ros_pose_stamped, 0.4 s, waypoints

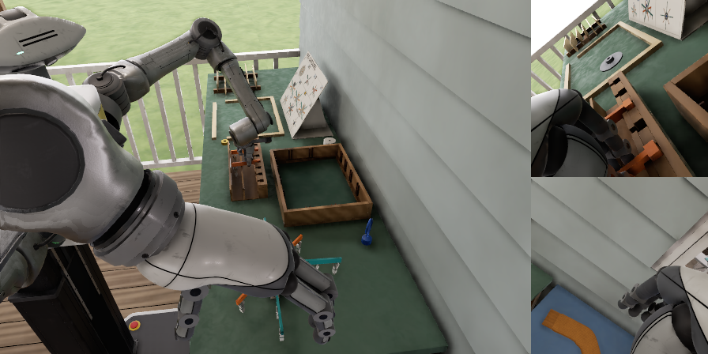R 443 -531 547, 0 0 -100, 100 0 0, 104, tips 9 -10 133, 25 112 135, 7 113 135, -11 113 131. L 469 439 71, 0 7 -100, 1 -100 -7, 3, tips 17 -39 135, 27 -59 136, 7 -58 135, -11 -44 71. Base. Camera 451 -730 852, 6 80 -59, 99 -10 -4
right_pose: {position: {x: 0.4432, y: -0.5311, z: 0.5467}, orientation: {x: -0.707, y: -0.707, z: 0.000, w: 0.001}}
right_gripper: {position: 0.1037}
right_thumb: {thumb_x: 0.0088, thumb_y: -0.0100, thumb_z: 0.1331}
right_index: {index_x: 0.0249, index_y: 0.1122, index_z: 0.1349}
right_middle: {middle_x: 0.0065, middle_y: 0.1127, middle_z: 0.1353}
right_ring: {ring_x: -0.0114, ring_y: 0.1131, ring_z: 0.1314}
left_pose: {position: {x: 0.4695, y: 0.4390, z: 0.0709}, orientation: {x: -0.999, y: -0.004, z: 0.001, w: 0.034}}
left_gripper: {position: 0.0030}
left_thumb: {thumb_x: 0.0166, thumb_y: -0.0392, thumb_z: 0.1349}
left_index: {index_x: 0.0266, index_y: -0.0586, index_z: 0.1361}
left_middle: {middle_x: 0.0069, middle_y: -0.0582, middle_z: 0.1355}
left_ring: {ring_x: -0.0110, ring_y: -0.0435, ring_z: 0.0711}
base: {forward: 0.0000, left: 0.0000, turn_left: 0.000}

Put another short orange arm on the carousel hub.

right_pose: {position: {x: 0.4433, y: -0.5314, z: 0.5466}, orientation: {x: -0.707, y: -0.707, z: 0.000, w: 0.001}}
left_pose: {position: {x: 0.4695, y: 0.4384, z: 0.0736}, orientation: {x: -0.999, y: -0.003, z: 0.001, w: 0.033}}
left_gripper: {position: 0.0000}
left_thumb: {thumb_x: 0.0178, thumb_y: -0.0550, thumb_z: 0.1295}
left_index: {index_x: 0.0240, index_y: -0.0490, index_z: 0.1330}
left_middle: {middle_x: 0.0058, middle_y: -0.0516, middle_z: 0.1323}
left_ring: {ring_x: -0.0110, ring_y: -0.0436, ring_z: 0.0662}
base: {forward: -0.0001, left: -0.0001, turn_left: 0.000}
